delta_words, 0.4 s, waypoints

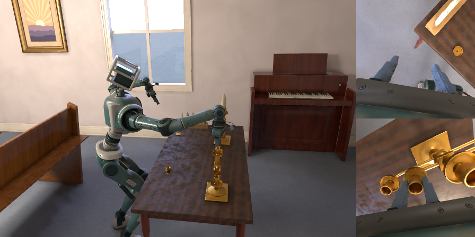R 200 686 1404, -1 100 0, -35 0 -94, 29. L -210 694 2347, 39 91 14, 34 -1 -94, 73. Base. Camera 930, -1 34 94, 100 3 0

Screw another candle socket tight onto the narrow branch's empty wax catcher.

R down 1 away 1 tipnear 1 cw 51 close 29 L right 0 B500500500
